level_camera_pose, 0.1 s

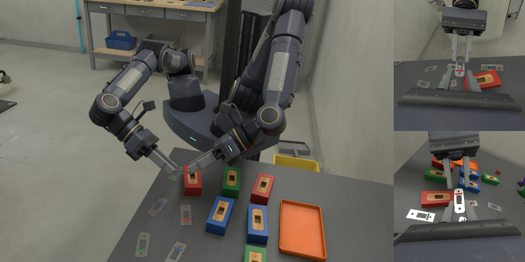R -43 496 685, 77 55 -32, -12 -37 -92, 24. L 16 485 681, -82 56 -13, 11 38 92, 34. Camera 578, 2 49 87, 100 -5 0
R489624421577555468488463408024 L504621420418556487511538592034

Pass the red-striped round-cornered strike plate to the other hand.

R489624421577555468488463408022 L502622420418556487511537592034
